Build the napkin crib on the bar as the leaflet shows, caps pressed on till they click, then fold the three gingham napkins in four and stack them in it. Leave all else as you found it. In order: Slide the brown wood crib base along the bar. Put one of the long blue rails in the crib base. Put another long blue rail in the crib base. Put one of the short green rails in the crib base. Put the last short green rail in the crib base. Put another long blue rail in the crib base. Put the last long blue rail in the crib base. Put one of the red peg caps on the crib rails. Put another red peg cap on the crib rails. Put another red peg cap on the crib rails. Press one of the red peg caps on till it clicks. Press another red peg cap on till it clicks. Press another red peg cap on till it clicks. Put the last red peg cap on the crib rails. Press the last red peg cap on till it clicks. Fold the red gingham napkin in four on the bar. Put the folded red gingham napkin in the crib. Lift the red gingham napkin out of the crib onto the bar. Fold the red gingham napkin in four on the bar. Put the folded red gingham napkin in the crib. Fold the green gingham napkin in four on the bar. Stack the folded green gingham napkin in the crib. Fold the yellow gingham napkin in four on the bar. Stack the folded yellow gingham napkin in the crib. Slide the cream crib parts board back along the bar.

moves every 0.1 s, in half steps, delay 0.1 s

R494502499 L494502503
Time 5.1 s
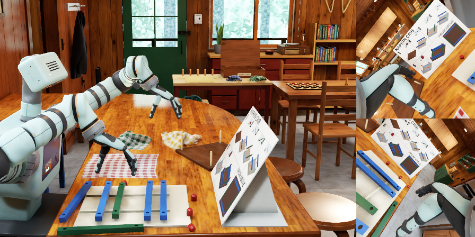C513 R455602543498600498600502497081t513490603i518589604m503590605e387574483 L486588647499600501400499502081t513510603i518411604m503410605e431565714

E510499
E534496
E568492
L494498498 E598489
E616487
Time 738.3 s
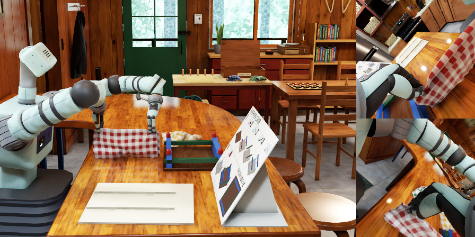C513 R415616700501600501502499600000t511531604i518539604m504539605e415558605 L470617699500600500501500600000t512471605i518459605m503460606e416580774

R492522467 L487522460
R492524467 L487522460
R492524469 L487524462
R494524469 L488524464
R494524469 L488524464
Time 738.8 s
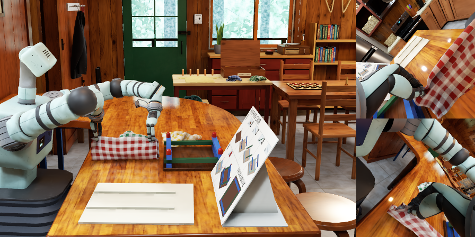C513 R415622691501600501502499600000t511531604i518539604m504539605e414562596 L470623689500600500501500600000t512471605i518459605m503460606e420583769

R492526471 L487524462e530526439
R492526471498500500500 L486524464e528526441
R492526469 L486522464e525532443
R492524471 L486522464e526530439
R492526471 L486524464
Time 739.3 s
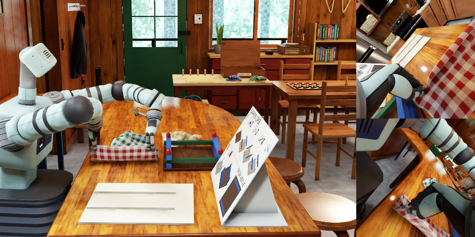C513 R415629682501600500502500600000t511531604i518539604m504539605e413567588 L470629680500600500501500600000t512471605i518459605m503460606e423585763

R492526471 L486524464
R492526471 L486524464
R494526469 L485522462
R492524469 L484522464
R492522469 L484520464
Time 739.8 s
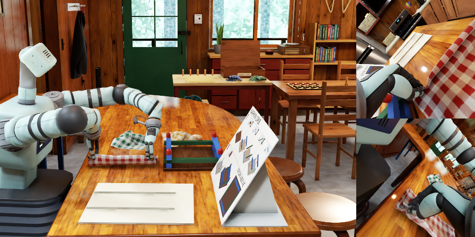C513 R414635673500600501502499600000t511531604i518539604m504539605e410573579 L470635671500600500501500600000t512471605i518459605m503460606e426588755

R492522469 L484520464
R493520473 L484518466
R493516479 L483514472
R494514485 L484510480
R493510493 L484506486
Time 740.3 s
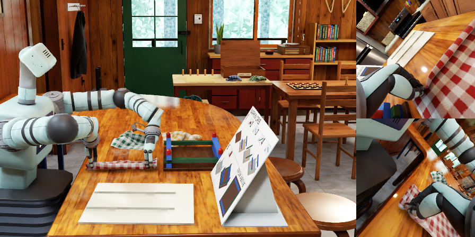C513 R414640664501600501502499600000t511531604i518539604m504539605e404577570 L469640662500600500500500600000t512471605i518459605m503460606e427590748

R492506499 L485502492
hold
L482500498
hold
hold
R494504503t505528486i497482490 L480500496500506500500
